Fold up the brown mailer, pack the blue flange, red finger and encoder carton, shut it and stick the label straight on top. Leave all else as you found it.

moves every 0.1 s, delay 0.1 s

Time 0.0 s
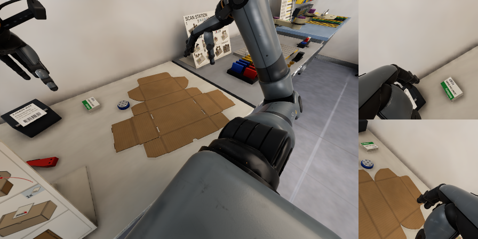C550 R518556372501600500423500564096t517487622i529606624m506607625r482607621e584576321 L399554329499600500577501436096t517513622i529394623m506393625r482393621e396527228 E450550

hold
R500499500 L500499500
R500495500e500495500 L500495500e500495500
R500490500e500490500 L500490500e500490500
R500485499e500485500 L500485499e500485500
R500482499e500482500 L500482499e500482500
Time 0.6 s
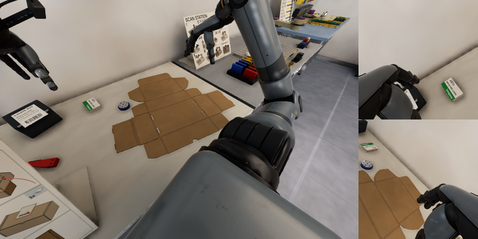C550 R518556373500600500423500564096t517487622i529606624m506607625r482607621e584575321 L399553329499600500577500436096t517513622i529394623m506393625r482393621e396527228 E450550

R500478500e500479501 L500478500e500479500
R500474500e499476502 L500474500e501477501
R500475500e499476502 L501475500e501477501
R500478499e500479500 L501478500e500479500
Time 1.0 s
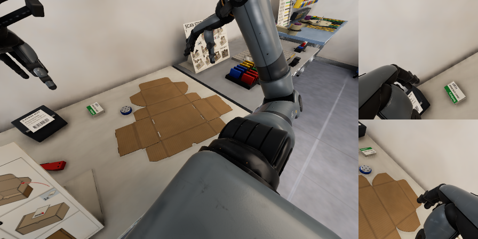C550 R518555373501600500423500564096t517487622i529606624m506607625r482607621e584573322 L399552329499600500577501436096t517513622i529394623m506393625r482393621e396525229 E450550

R500479499e500479500 L500479500e500479500
R500478500e500478500 L500478500e500478500
R500478500e500478500 L500478500e500478500
R500478500e500478500 L500479499e500479500
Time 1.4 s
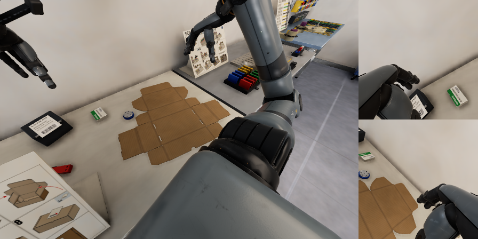C550 R518555372501600500423500564096t517487622i529606624m506607625r482607621e584573322 L400552329499600500577501436096t517513622i529394623m506393625r482393621e396525229 E450550

R500480500e500480500 L500480499e500480500
R500481500e500481499 L499481500e500481500
R500480500e500480500 L500480500e500480500
R500480500e500480500 L500480500e500480500
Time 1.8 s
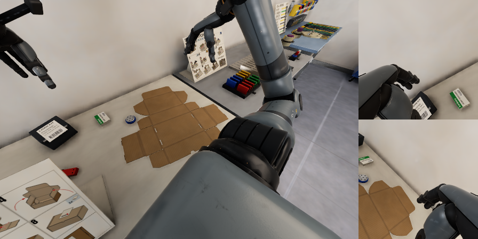C550 R518555372500600500423500564096t517487622i529606624m506607625r482607621e584573322 L399552329499600500577500436096t517513622i529394623m506393625r482393621e396525229 E450550

R500481500e500481499 L500481500e500480500
R500479499e500479500 L500479500e500479500
R500479499e500480500 L500479500e500479500
R500480500e500480500 L500480499e500480500
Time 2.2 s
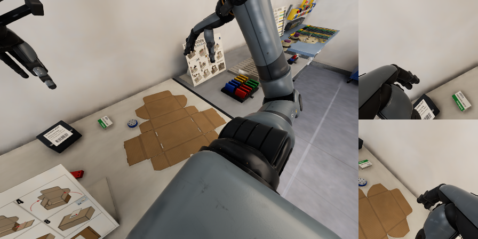C550 R518555372500600500423500564096t517487622i529606624m506607625r482607621e584574322 L399552329499600500577501436096t517513622i529394623m506393625r482393621e396526229 E450550

R500481500e500481500 L500481499e500481500
R500481500e500481500 L500481500e500481500
R500480500e500481500 L500480500e500480500
R500480500e500480500 L500480500e500480500
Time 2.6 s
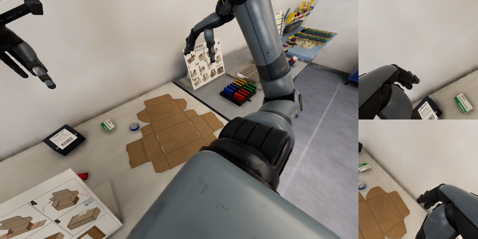C550 R518555372501600500423500564096t517487622i529606624m506607625r482607621e584574322 L399552329499600500577500436096t517513622i529394623m506393625r482393621e396526229 E450550

R500481500e500481499 L500481500e500480500
R500480499e500480499 L500480500e500480500
R500481499e501481499 L500481500e499480500
R500485500e501483497 L500485499e499482499
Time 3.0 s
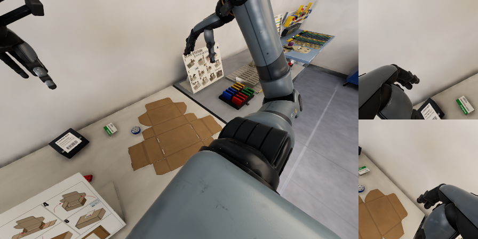C550 R518555372500600500423500564096t517487622i529606624m506607625r482607621e584575322 L399552329499600500577501436096t517513622i529394623m506393625r482393621e396526229 E450550

R500490500e501489498 L500490499e499488499
Re500495499 L500495500e500495500
hold
hold
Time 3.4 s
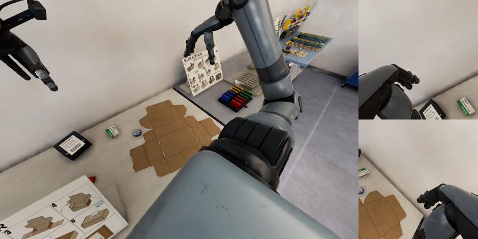C550 R518557372500600500423500564096t517487622i529606624m506607625r482607621e584576321 L399554329499600500577501436096t517513622i529394623m506393625r482393621e396527229 E450550

hold
hold
B500500501
B500500506
R500499500 B500500517
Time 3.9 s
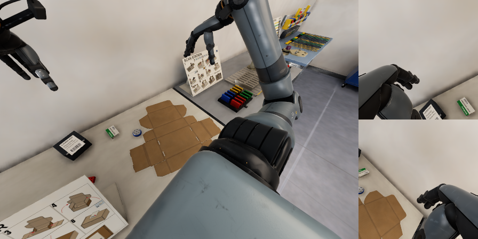C550 R518556372500600500423500564096t517487622i529606624m506607625r482607621e584576321 L399554329499600500577501436096t517513622i529394623m506393625r482393621e396527229 E450550

B500500530
R497499499 L498500498 B500500541
B500500550
L497500498 B500500558
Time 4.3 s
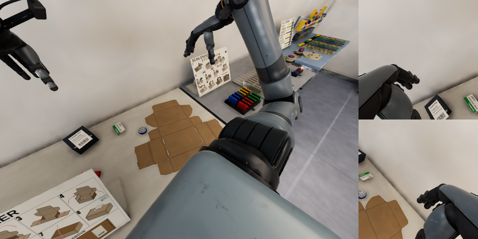C550 R517556372500600500423500564096t517487622i529606624m506607625r482607621e584576321 L399554328499600500577501436096t517513622i529394623m506393625r482393621e396527228 E450550

B500500564
B500500570
R499499500 B500500575
B500500578
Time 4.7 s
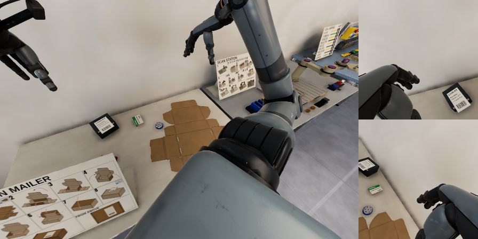C550 R517556372500600500423500564096t517487622i529606624m506607625r482607621e584575321 L399554328499600500577501436096t517513622i529394623m506393625r482393621e396527228 E450550

B500500579
B500500578
B500500576
R501500499 L501499499 B500500572
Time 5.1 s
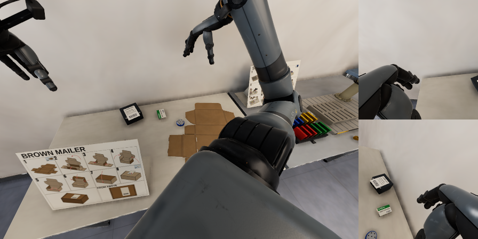C550 R517556373501600500423500564096t517487622i529606624m506607625r482607621e581575324 L399554328499600500577500436096t517513622i529394623m506393625r482393621e396527225 E450550

B500500566
B500500559
R501500500 B500500551
R502500500 B500500541
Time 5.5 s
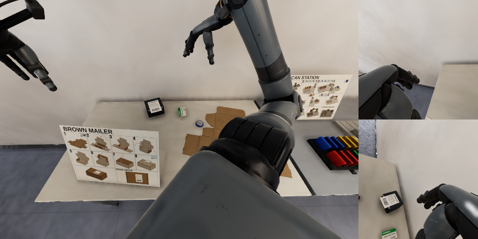C550 R517556372501600500423500564096t517487622i529606623m506607625r482607621e584575322 L399554328500600500577500436096t517513622i529394623m506393625r482393621e396527228 E450550

L501500501 B500500531
L502500501 B500500520
R502500500 B500500509
R502500500 L502499501 B496500501
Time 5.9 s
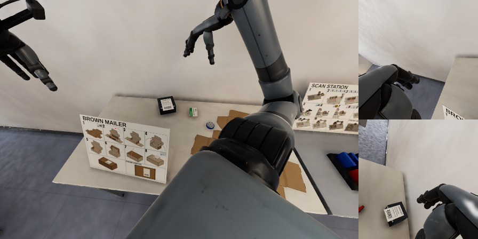C550 R517556373501600500423500564096t517487622i529606623m506607625r482607621e584575322 L399554328500600500577500436096t517513622i529394623m506393625r482393621e396527228 E450550

B487500499
B477500499
B467500500
B458500500
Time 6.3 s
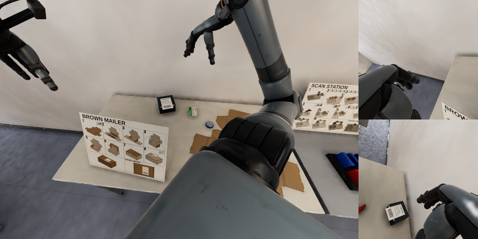C551 R518557372501600500423501564096t517487622i529606623m506607625r482607621e585575320 L400554328500600500577500436096t517513622i529394623m506393625r482393621e397527227 E450550

B450500500
B443500501
B438500501
B435500501
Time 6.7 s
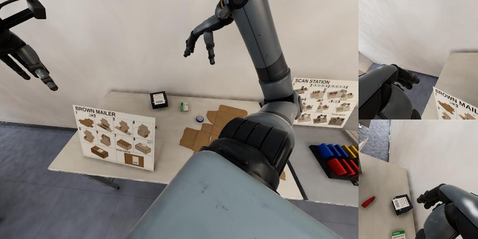C550 R518556372501600500423500564096t517487622i529606623m506607625r482607621e584576321 L400554329500600500577500436096t517513622i529394623m506393625r482393621e396527228 E450550

B433500500
B433500501
B435500501
B439500501
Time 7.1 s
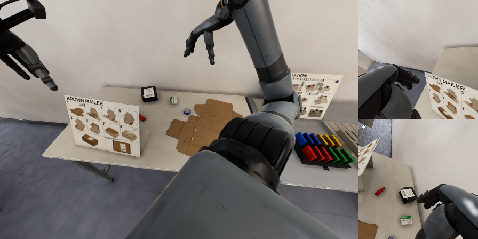C550 R518556372500600500423500564096t517487622i529606623m506607625r482607621e584576322 L399553329499600500577501436096t517513622i529394623m506393625r482393621e396527229 E450550

B445500500
B451500500
B458500500
B468500500
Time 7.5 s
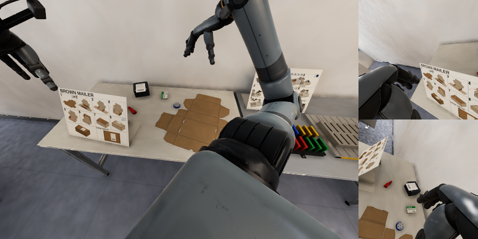C550 R517556373500600501423500564096t517487622i529606623m506607625r482607621e583576322 L399553329499600500577501436096t517513622i529394623m506393625r482393621e396527229 E450550

B478500500
B488500500
B496500499
B500500493
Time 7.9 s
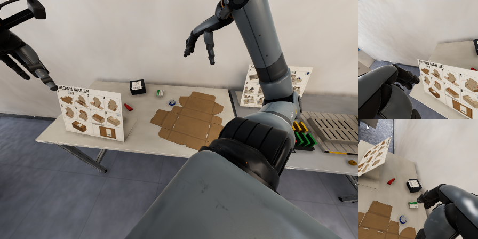C550 R517556373500600501423500564096t517487622i529606623m506607625r482607621e583576322 L399553329499600500577501436096t517513622i529394623m506393625r482393621e395527229 E450550

B501500484
B501500474
R504499499 L504499500 B500500466
B500500459
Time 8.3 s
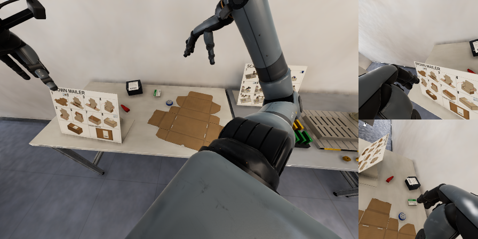C550 R518556372501600500423500564096t517487622i529606623m506607625r482607621e585576321 L399554329500600500577500436096t517513622i529394623m506393625r482393621e397527228 E450550

R502500500 B500500452
B500500446
B500500441
L501499500 B500500435
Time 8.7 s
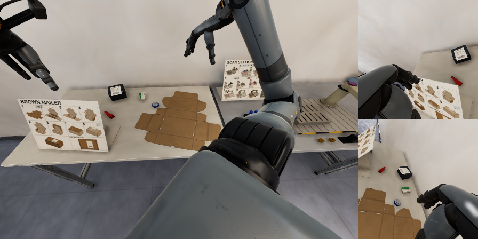C550 R518556372501600500423500564096t517487622i529606623m506607625r482607621e584576321 L400554329499600500577500436096t517513622i529394623m506393625r482393621e396527229 E450550

R502500500 L502499500 B500500430
R502500500 B500500425
B500500422
B500500419
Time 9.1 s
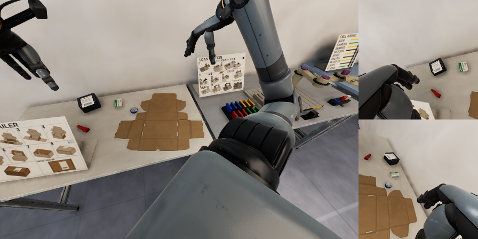C550 R518556373501600500423500564096t517487622i529606623m506607625r482607621e584576321 L400554329499600500577500436096t517513622i529394623m506393625r482393621e396527229 E450550

B500500418
B500500417
R501500499 B500500417
B500500417
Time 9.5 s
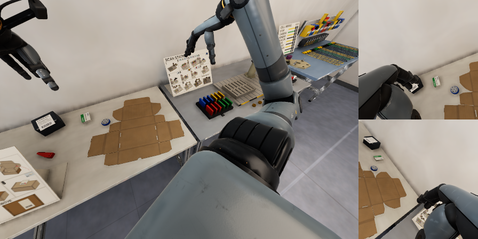C550 R518556372501600500423500564096t517487622i529606623m506607625r482607621e584576321 L400554329499600500577500436096t517513622i529394623m506393625r482393621e396527229 E450550

B500500419
B500500422
B500500425
B500500429
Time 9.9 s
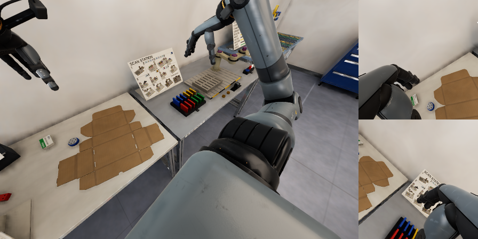C550 R518556372500600500423500564096t517487622i529606623m506607625r482607621e584576321 L400554329499600500577500436096t517513622i529394623m506393625r482393621e396527229 E450550

B500500435
B500500441
R499499499 B500500447
L499500499 B500500453
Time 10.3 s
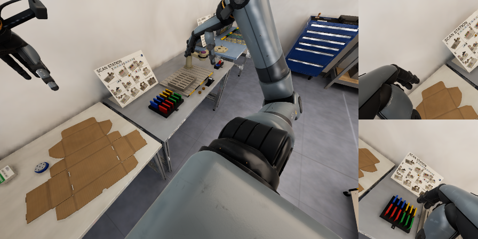C550 R518556372500600500423500564096t517487622i529606623m506607625r482607621e584576321 L400554329499600500577500436096t517513622i529394623m506393625r482393621e396527229 E450550

B500500461
R498500500 L499500499 B500500469
B500500477
B500500484
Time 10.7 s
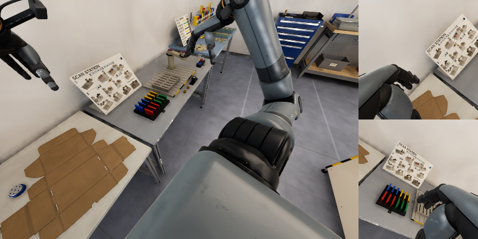C550 R518556372500600500423500564096t517487622i529606623m506607625r482607621e584576321 L400554329499600500577501436096t517513622i529394623m506393625r482393621e396527229 E450550

R498499499 L498500498 B500500492
hold
hold
hold
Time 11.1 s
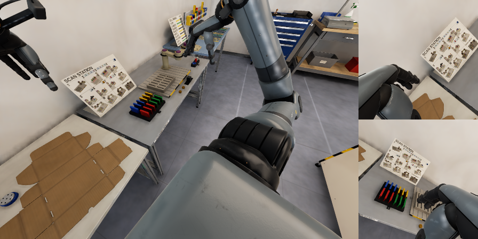C550 R517556372500600500423500564096t517487622i529606623m506607625r482607621e584576321 L399554328499600500577501436096t517513622i529394623m506393625r482393621e396527228 E450550

hold
hold
E504500
E522500
E551500
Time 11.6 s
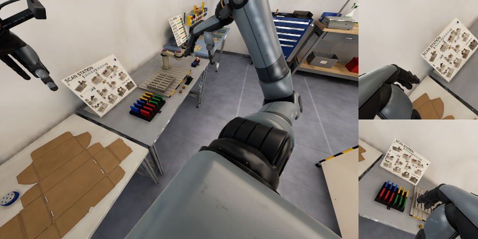C550 R518556372500600500423500564096t517487622i529606623m506607625r482607621e584576321 L400554329499600500576501436096t517513622i529394623m506393625r482393621e396527229 E450550

E585499
E613499
E630499
E632499
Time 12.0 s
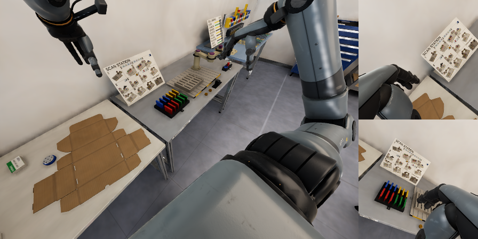C550 R560556360501600500446500584096t517487622i529606623m506607625r482607621e608576291 L434554354499600500554501416096t517513622i529394623m506393625r482393621e400527259 E468550

E620499
E593499
E558499
hold
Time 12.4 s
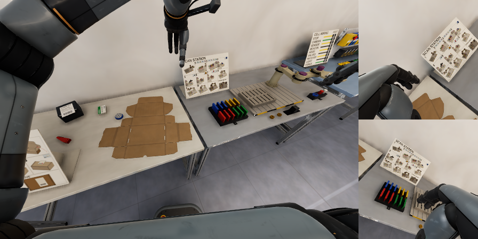C550 R617556311501600500496500600096t517487622i529606623m506607625r482607621e623576227 L506554369500600501503501400096t517513622i529394623m506393625r482393621e429527305 E498550

hold
hold
hold
hold
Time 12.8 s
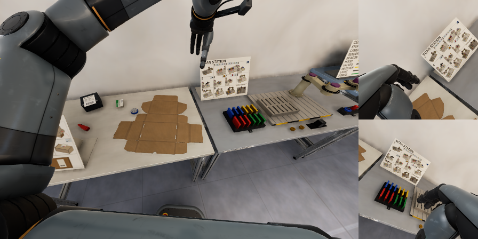C550 R624556298501600500506500600096t517487622i529606623m506607625r482607621e623576215 L519554368500600501494501400096t517513622i529394623m506393625r482393621e436527311 E504550

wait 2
L501500499500500499500
L504502498499500497500
L509504497498501493500
L515505495497502489500
L520506493495501485500e496508502
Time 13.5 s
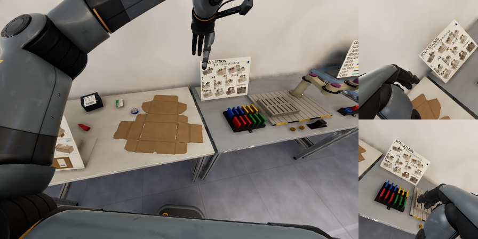C550 R624556298501600500506500600096t517487622i529606623m506607625r482607621e623576215 L522555367505600499493499400096t517513622i529394623m506393625r482393621e436529312 E504550

L524506489493501481500e494510502
L527503486491501477500e492514503
L530499484489500473500e491518503
L531494483486499469500e490521503
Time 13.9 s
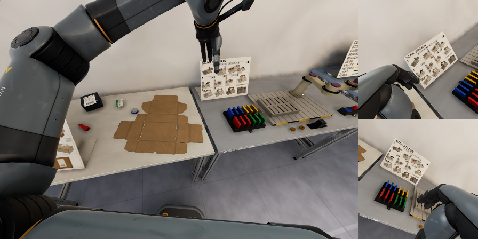C550 R624556298501600500506500600096t517487622i529606623m506607625r482607621e622576215 L533557362532594489490492401096t517513622i529394623m506393625r482393621e434533313 E504550

L530488482483497465500e487523502
L527479482479495462500e488526502
L522471483475494460500e488528501
L515463488471493457500e485530499
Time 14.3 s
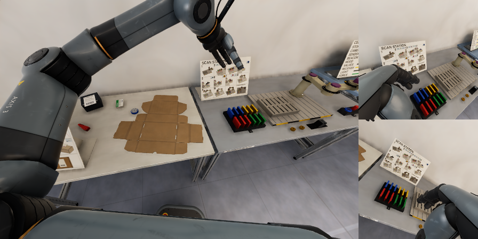C550 R624556298501600500506500600096t517487622i529606623m506607625r482607621e623576215 L548550353573562471485474405096t517513622i529394623m506393625r482393621e429543314 E504550

L505456496467492456500e485529498
L492452505463490454500e485532496
L478452516460489453500e483536493
L463456527457489452500e483536491
